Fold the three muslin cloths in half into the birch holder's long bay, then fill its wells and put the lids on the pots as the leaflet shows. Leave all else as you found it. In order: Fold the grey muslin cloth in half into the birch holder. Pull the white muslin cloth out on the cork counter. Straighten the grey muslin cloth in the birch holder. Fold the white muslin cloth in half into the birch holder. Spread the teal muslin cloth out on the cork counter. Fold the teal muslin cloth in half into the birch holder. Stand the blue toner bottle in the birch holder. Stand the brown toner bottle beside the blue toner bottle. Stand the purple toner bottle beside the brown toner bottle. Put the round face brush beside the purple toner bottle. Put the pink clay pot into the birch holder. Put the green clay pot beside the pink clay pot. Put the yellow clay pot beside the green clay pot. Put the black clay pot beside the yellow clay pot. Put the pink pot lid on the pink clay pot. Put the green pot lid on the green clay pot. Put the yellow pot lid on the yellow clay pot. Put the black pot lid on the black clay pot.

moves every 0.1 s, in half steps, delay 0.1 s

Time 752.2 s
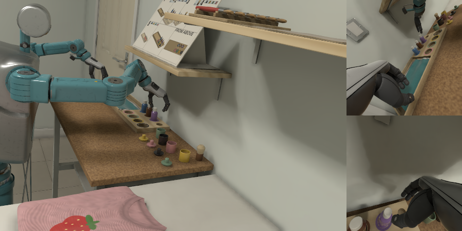C518 R501615616511594533595500469050t515514624i521579626m504579625e458582538 L412612682518598500402518502023t515472624i521435625m504434625e311586695

R542498419500510500500
R542500419500510500500
R542502419500510500500
R542502421500510500500e504498442
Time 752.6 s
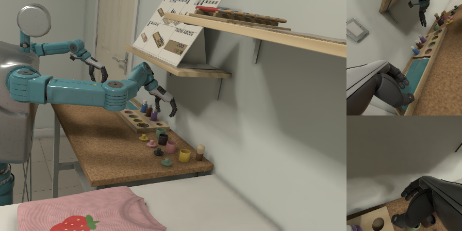C518 R510615599513594532592500462050t515514624i521579626m504579625e460582525 L412612682518598500402518502023t515472624i521435625m504434625e311586695

R544504420498510500500
R544502420498510500500
R544504420500508502500
R544504420500508500500
